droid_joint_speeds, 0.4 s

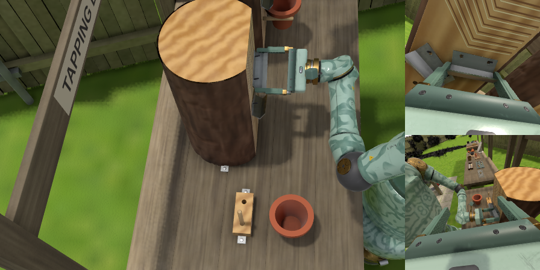R joints 70 33 -32 91 -93 105 -78, 464 -96 532, -17 91 -37, 98 20 5, 110. L joints 46 15 -80 97 -14 -105 -32, 542 53 270, 99 16 0, 15 -89 42, 95. Torso joints 397. Base. Camera 320 789 1384, 25 -41 -88, -95 -28 -14

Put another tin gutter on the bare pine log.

[0.00, 0.00, 0.00, 0.00, 0.00, 0.00, 0.00, 0.00, -0.01, -0.02, 0.02, -0.01, 0.02, -0.01, -0.01, 0.00, 0.000, 0.000, 0.000, 0.000]
